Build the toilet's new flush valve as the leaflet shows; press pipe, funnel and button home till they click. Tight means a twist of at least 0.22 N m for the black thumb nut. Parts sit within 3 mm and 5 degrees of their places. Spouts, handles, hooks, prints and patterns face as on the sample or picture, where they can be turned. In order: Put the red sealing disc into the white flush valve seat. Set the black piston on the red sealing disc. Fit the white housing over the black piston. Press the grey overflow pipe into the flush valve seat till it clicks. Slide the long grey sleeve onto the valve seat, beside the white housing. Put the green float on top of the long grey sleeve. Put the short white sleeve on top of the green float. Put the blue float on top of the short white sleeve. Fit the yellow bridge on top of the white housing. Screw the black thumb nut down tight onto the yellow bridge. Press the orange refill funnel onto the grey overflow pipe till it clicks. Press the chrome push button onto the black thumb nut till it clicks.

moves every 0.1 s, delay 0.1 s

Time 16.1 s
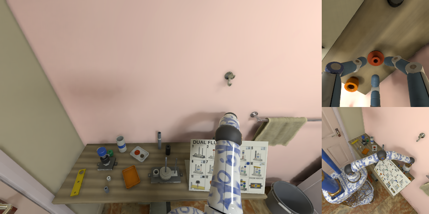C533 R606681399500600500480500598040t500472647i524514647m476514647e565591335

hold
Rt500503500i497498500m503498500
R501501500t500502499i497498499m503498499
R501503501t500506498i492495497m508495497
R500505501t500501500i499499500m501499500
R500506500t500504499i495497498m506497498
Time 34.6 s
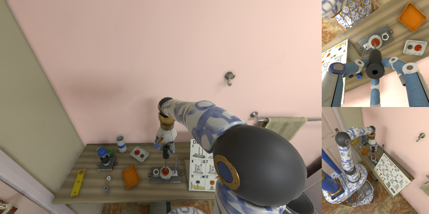C533 R505627349500600500448500585029t500477646i519511646m481511646e530538276

R502504501
R501505501499500500500
R500505500
R500505500
R500505500
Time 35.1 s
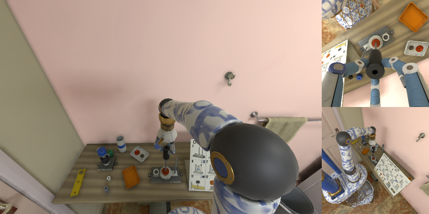C533 R506629350500600499448501585029t500477646i519511646m481511646e529539278

R500505500
R500505500
R500505500
R500505500
R500505500
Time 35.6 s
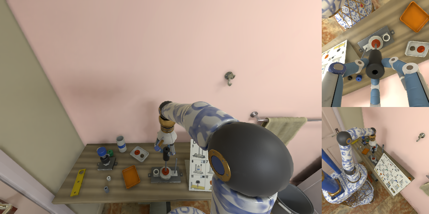C533 R506632350500600499448501585029t500477646i519511646m481511646e529539279

R500505500
hold
hold
hold
R500508500
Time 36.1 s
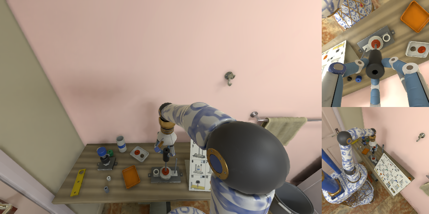C533 R505633350500600499448501585029t500477646i519511646m481511646e529539279

R500517500
R500525500
R500529499
R500531499
R500531500
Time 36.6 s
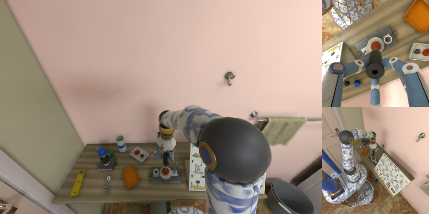C533 R505645350500600498448501585029t500477646i519511646m481511646e527540283

R500531500
R501529499i484491492m517491491
R501524499500500501500
R500517499
R500510499
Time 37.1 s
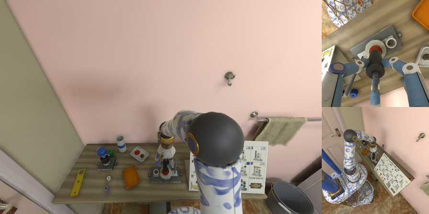C533 R506659350499600498448501585029t500477646i519511646m481511646e523543291

R500505499t500509496i488493494m513493494
Rt500503499i496497498m505497498
Rt500499500i501500500m499500500
Rt500498500i501500500m499500500
Rt500498500i501501500m499500500
Rt500498500i502501500m499501500
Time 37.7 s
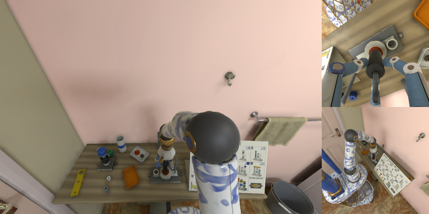C533 R505661350499600498448501585033t500475646i521512647m479512647e523544293

Rt500495500i505503500m495503500
Rt500494500i506503500m493504499
hold
Rm497501500
Rt500499500
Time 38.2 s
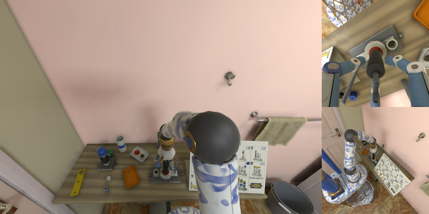C533 R505661349499600498448501585047t500469646i527516647m472516646e523544293

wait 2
R500492500t500494501i505503500m495503500
R500483500t500489501i509505500m491505500
R500472500
R500465500
R500463500
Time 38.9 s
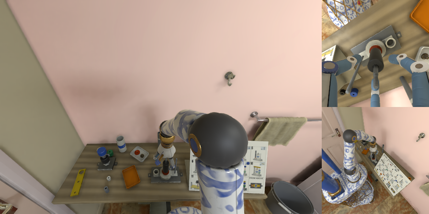C533 R505655349499600499448501585065t500459647i534520647m465520647e524542289

R500466500i501501500
R500474501
R500483501
R501492500
R500497500
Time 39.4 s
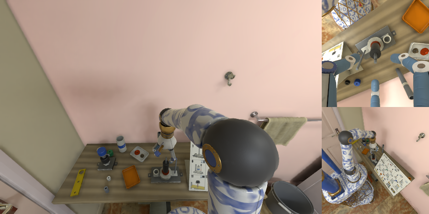C533 R505640350499600499448501585069t500458647i536521647m463521647e528540282

hold
hold
hold
B500506500
B500515500
B500527500
